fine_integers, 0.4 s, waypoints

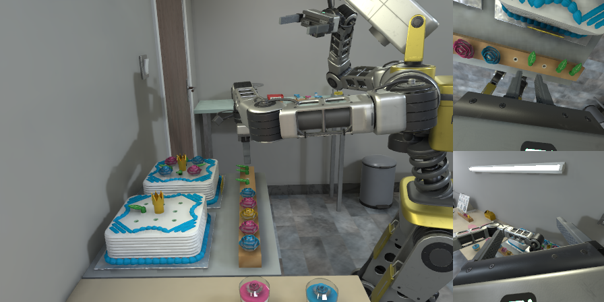R 353 -71 1360, 57 82 -9, 80 -53 27, 110. L 482 35 969, -3 0 -100, 35 -94 -1, 27. Base. Camera 114 1044 1344, 38 -87 -31, -92 -38 -5
35337,-7085,136009,-16605,-11740,-17494,11000,48237,3482,96937,-30883,-5622,510,2707,0,0,0

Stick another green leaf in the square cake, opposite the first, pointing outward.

35340,-7060,136014,-16601,-11742,-17493,11000,48005,2906,92392,-31002,-5501,1029,2707,4,0,0
